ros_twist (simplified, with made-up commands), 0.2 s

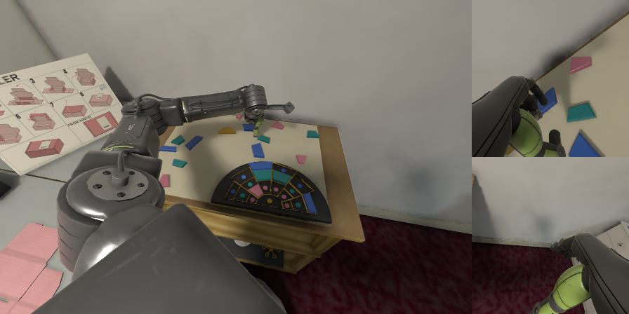R 520 -205 257, 0 0 -100, 100 0 0, 96, tips 15 -12 123, 21 106 124, 4 106 125, -13 107 122, -28 104 102. L 533 385 62, -1 0 -100, -82 -57 0, 26, tips 16 -18 107, 16 -76 107, 6 -43 74, -10 -40 66, -21 -39 59. Base. Head 44 49. Camera 78 55 536, 47 46 -75, 70 -72 0

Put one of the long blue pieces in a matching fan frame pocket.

right_twist: {linear: {x: 0.000, y: 0.000, z: 0.000}, angular: {x: 0.00, y: 0.00, z: 0.00}}
right_gripper: {position: 0.096}
right_thumb: {thumb_x: 0.000, thumb_y: 0.000, thumb_z: 0.000}
right_index: {index_x: 0.000, index_y: 0.000, index_z: 0.000}
right_middle: {middle_x: 0.000, middle_y: 0.000, middle_z: 0.000}
right_ring: {ring_x: 0.000, ring_y: 0.000, ring_z: 0.000}
right_little: {little_x: 0.000, little_y: 0.000, little_z: 0.000}
left_twist: {linear: {x: 0.096, y: 0.179, z: -0.058}, angular: {x: 0.00, y: 0.01, z: 0.27}}
left_gripper: {position: 0.026}
left_thumb: {thumb_x: 0.000, thumb_y: 0.000, thumb_z: 0.000}
left_index: {index_x: 0.000, index_y: 0.000, index_z: 0.000}
left_middle: {middle_x: 0.000, middle_y: 0.000, middle_z: 0.000}
left_ring: {ring_x: 0.000, ring_y: 0.000, ring_z: 0.000}
left_little: {little_x: 0.000, little_y: 0.000, little_z: 0.000}
cmd_vel: {linear: {x: 0.000, y: 0.000}, angular: {z: 0.00}}
head: {pan: 0.00, tilt: 0.00}
